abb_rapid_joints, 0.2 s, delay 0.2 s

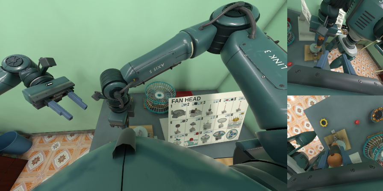R joints 107 7 -105 115 -80 71 -151, 298 37 1004, 1 1 -100, 97 -24 0, 32. L joints 63 65 -59 109 143 -93 -65, 308 181 1107, -55 -68 -48, -83 50 24, 42. Torso joints 444. Base. Head -8 48. Camera 107 -11 1371, 66 -9 -74, -14 -99 0
T_ROB_R: MoveAbsJ [106.9,6.5,-105.2,114.8,-80.1,71.1,-151.4], vmax, fine, tool0;
T_ROB_R: g_MoveTo 32.4;
T_ROB_L: MoveAbsJ [62.5,64.7,-58.7,109.5,142.7,-92.8,-64.8], vmax, fine, tool0;
T_ROB_L: g_MoveTo 42.2;
Set_torso [444.4];
Set_base [0.0,0.0,0.0];
Set_head [-8.1,47.9];

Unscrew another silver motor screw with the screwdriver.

T_ROB_R: MoveAbsJ [107.3,6.9,-104.5,114.9,-79.4,71.6,-150.8], vmax, fine, tool0;
T_ROB_R: g_MoveTo 0.0;
Set_base [-0.1,0.0,0.0];
